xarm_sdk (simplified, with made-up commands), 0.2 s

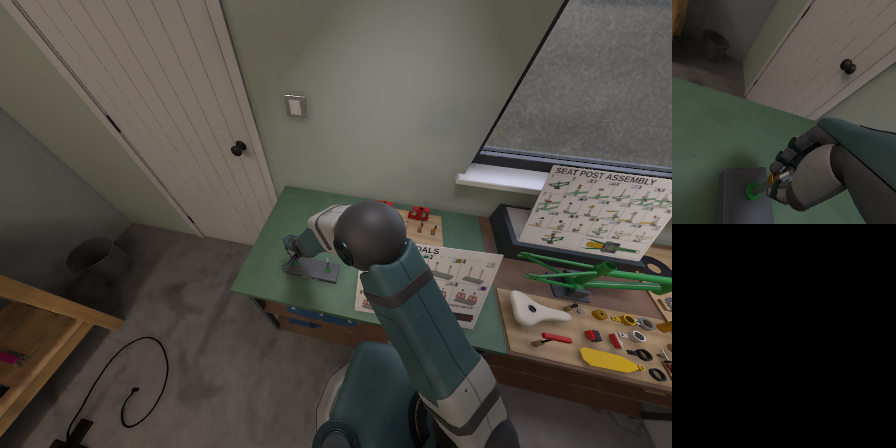R 334 531 108, 0 1 -100, 48 88 1, 9, tips 14 35 124, 23 58 126, 6 60 125. Base. Head 25 52. Camera 8 205 858, 56 26 -79, 42 -91 0
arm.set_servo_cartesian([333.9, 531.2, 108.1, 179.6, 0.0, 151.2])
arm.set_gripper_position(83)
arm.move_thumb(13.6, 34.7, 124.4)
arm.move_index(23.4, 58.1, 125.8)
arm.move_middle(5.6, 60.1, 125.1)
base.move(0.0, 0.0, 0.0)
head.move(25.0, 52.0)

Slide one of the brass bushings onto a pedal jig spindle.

arm.set_servo_cartesian([334.3, 530.5, 84.9, 179.5, 0.0, 151.2])
arm.set_gripper_position(0)
arm.move_thumb(16.6, 47.0, 120.1)
arm.move_index(21.7, 49.8, 122.9)
arm.move_middle(5.7, 55.6, 123.4)
